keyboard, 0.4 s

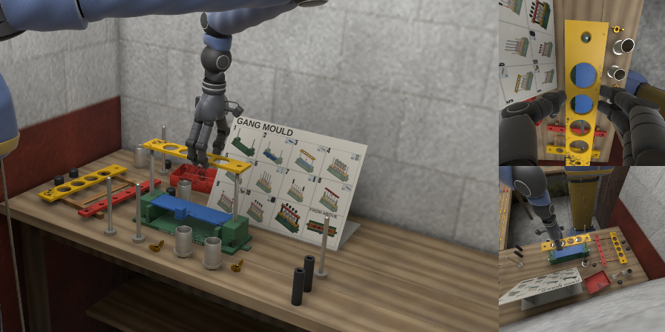R -70 626 1544, -4 100 2, -50 0 -87, 52, tips 0 -37 176, 15 37 178, -15 37 178. Base. Camera 860, 2 39 92, 100 -6 0

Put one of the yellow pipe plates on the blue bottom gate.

> a4 f15 s6 x15
